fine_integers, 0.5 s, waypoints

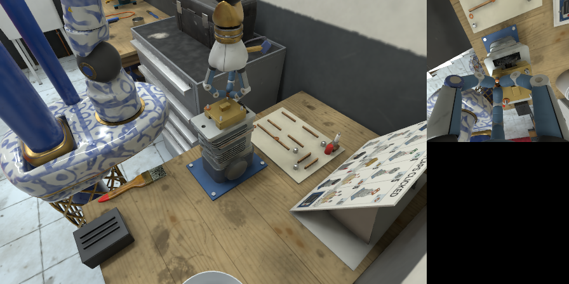R 292 -280 260, 0 1 -100, -76 -65 -1, 11, tips 0 -14 132, 12 5 132, -12 7 132. Base. Camera -11 -678 622, 36 58 -73, 82 -57 -4
29232,-27957,25988,-28488,13072,0,1097,0,-1400,13216,1218,471,13240,-1165,661,13213,0,0,0

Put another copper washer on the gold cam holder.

29232,-27968,24944,-28495,13072,-19,0,0,-1047,13015,826,286,12963,-786,429,12942,6,-4,0
